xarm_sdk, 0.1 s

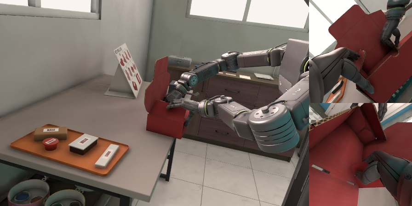R 579 -67 826, 29 2 -96, 29 95 11, 0, tips 16 31 101, 18 40 105, 3 36 104, -9 33 100, -21 39 92. L 506 101 892, 53 -17 -83, -79 25 -56, 81, tips 12 13 102, 18 -91 104, 3 -90 106, -11 -90 102, -24 -88 86. Base. Camera 407 1018 1261, 21 -92 -34, -96 -26 12
right.set_servo_cartesian([579.0, -66.8, 826.4, 173.5, 15.9, 161.4])
right.set_gripper_position(0)
right.move_thumb(15.7, 30.6, 101.1)
right.move_index(17.6, 40.0, 104.7)
right.move_middle(3.3, 35.7, 104.3)
right.move_ring(-9.4, 33.4, 100.2)
right.move_little(-20.6, 38.6, 91.5)
left.set_servo_cartesian([505.8, 100.8, 891.8, -146.3, -0.2, -107.3])
left.set_gripper_position(850)
left.move_thumb(12.3, 12.7, 102.4)
left.move_index(18.1, -90.6, 103.7)
left.move_middle(2.9, -90.3, 105.6)
left.move_ring(-10.6, -89.9, 101.7)
left.move_little(-24.1, -88.2, 85.6)
base.move(0.0, 0.0, 0.0)

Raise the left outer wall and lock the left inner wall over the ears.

right.set_servo_cartesian([579.4, -67.7, 813.4, 174.0, 15.0, 161.5])
right.move_thumb(18.5, 63.7, 80.4)
right.move_index(14.3, 16.3, 90.7)
right.move_middle(5.6, 25.5, 97.6)
right.move_ring(-9.0, 32.1, 99.5)
right.move_little(-22.7, 39.3, 91.9)
left.set_servo_cartesian([511.2, 92.0, 880.0, -157.8, -0.2, -107.8])
left.move_thumb(13.0, 9.4, 104.0)
left.move_index(19.4, -88.4, 104.6)
left.move_middle(2.9, -90.1, 105.4)
left.move_little(-24.1, -88.3, 85.6)
